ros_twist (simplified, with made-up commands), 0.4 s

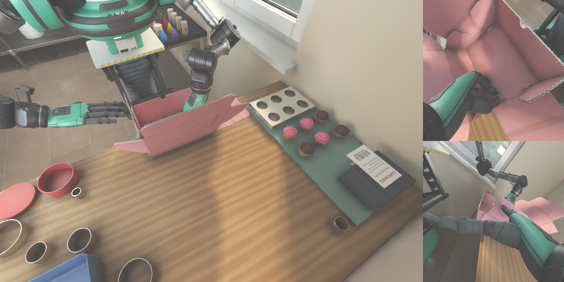R 343 -192 930, 5 37 -93, 16 92 37, 96, tips 114 8 68, 28 147 93, 4 153 102, -17 145 97, -38 123 85. L 446 125 895, 5 45 -89, -4 89 45, 26, tips 17 -40 124, 22 -54 127, 10 -109 127, -11 -46 119, -27 -48 109. Base. Camera 864 -83 1397, -51 29 -81, 50 87 0

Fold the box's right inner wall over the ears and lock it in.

right_twist: {linear: {x: 0.035, y: 0.111, z: -0.037}, angular: {x: 0.32, y: -0.03, z: 0.27}}
right_gripper: {position: 0.096}
right_thumb: {thumb_x: 0.000, thumb_y: 0.000, thumb_z: 0.000}
right_index: {index_x: 0.000, index_y: 0.000, index_z: 0.000}
right_middle: {middle_x: 0.000, middle_y: 0.002, middle_z: -0.002}
right_ring: {ring_x: 0.000, ring_y: 0.000, ring_z: 0.000}
right_little: {little_x: 0.000, little_y: 0.000, little_z: 0.000}
left_twist: {linear: {x: 0.000, y: 0.000, z: 0.000}, angular: {x: 0.00, y: 0.00, z: 0.00}}
left_gripper: {position: 0.011}
left_thumb: {thumb_x: 0.000, thumb_y: 0.000, thumb_z: 0.000}
left_index: {index_x: 0.000, index_y: 0.000, index_z: 0.000}
left_middle: {middle_x: 0.000, middle_y: 0.000, middle_z: 0.000}
left_ring: {ring_x: 0.000, ring_y: 0.000, ring_z: 0.000}
left_little: {little_x: 0.000, little_y: 0.000, little_z: 0.000}
cmd_vel: {linear: {x: 0.000, y: 0.000}, angular: {z: 0.000}}
